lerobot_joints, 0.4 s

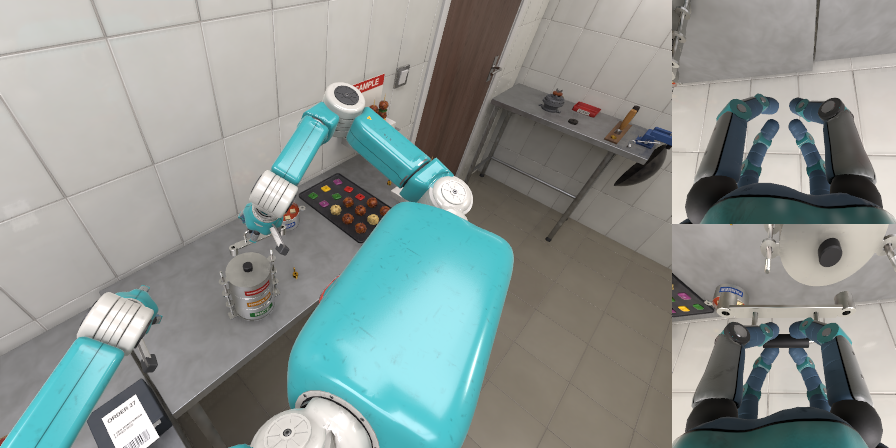R joints 107 35 -79 116 83 -99 81, 405 -77 266, 47 -23 -86, 85 38 36, 19, tips 0 -16 123, 16 0 123, 0 16 123, -17 0 123. L joints 66 76 -51 132 69 -67 5, 460 220 257, 59 -28 -76, -18 87 -46, 20, tips 0 17 123, 16 0 123, 0 -16 123, -16 0 123. Torso joints 538. Base. Camera -18 346 863, 32 -63 -70, -86 -51 6
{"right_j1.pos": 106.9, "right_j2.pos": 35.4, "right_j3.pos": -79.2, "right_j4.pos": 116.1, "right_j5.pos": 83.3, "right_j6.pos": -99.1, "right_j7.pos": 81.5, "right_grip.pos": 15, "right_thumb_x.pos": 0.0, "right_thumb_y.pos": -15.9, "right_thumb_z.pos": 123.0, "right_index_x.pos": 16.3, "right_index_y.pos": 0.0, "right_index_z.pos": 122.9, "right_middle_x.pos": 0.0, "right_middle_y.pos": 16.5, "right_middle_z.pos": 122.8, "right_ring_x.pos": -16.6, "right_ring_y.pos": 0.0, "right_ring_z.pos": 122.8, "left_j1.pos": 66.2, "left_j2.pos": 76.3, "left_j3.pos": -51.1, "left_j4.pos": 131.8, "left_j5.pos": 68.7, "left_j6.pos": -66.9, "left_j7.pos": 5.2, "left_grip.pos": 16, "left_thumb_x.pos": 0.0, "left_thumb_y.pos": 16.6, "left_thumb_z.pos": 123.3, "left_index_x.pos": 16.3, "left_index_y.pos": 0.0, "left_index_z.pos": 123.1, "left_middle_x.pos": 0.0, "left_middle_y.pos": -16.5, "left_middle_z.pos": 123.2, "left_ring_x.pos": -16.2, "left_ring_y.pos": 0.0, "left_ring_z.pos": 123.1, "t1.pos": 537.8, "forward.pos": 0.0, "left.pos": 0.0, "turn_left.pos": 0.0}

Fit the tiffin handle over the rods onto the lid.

{"right_j1.pos": 108.9, "right_j2.pos": 25.7, "right_j3.pos": -78.6, "right_j4.pos": 107.5, "right_j5.pos": 83.8, "right_j6.pos": -99.7, "right_j7.pos": 82.1, "right_grip.pos": 3, "right_thumb_x.pos": 0.0, "right_thumb_y.pos": -8.6, "right_thumb_z.pos": 119.8, "right_index_x.pos": 7.5, "right_index_y.pos": 0.0, "right_index_z.pos": 118.9, "right_middle_x.pos": 0.0, "right_middle_y.pos": 7.6, "right_middle_z.pos": 118.8, "right_ring_x.pos": -7.7, "right_ring_y.pos": 0.0, "right_ring_z.pos": 118.8, "left_j1.pos": 66.2, "left_j2.pos": 76.3, "left_j3.pos": -51.2, "left_j4.pos": 131.8, "left_j5.pos": 68.6, "left_j6.pos": -66.9, "left_j7.pos": 5.2, "left_grip.pos": 15, "left_thumb_x.pos": 0.0, "left_thumb_y.pos": 16.6, "left_thumb_z.pos": 123.3, "left_index_x.pos": 16.2, "left_index_y.pos": 0.0, "left_index_z.pos": 123.6, "left_middle_x.pos": 0.0, "left_middle_y.pos": -16.2, "left_middle_z.pos": 123.5, "left_ring_x.pos": -16.4, "left_ring_y.pos": 0.0, "left_ring_z.pos": 123.5, "t1.pos": 538.3, "forward.pos": 0.0, "left.pos": 0.0, "turn_left.pos": 0.0}
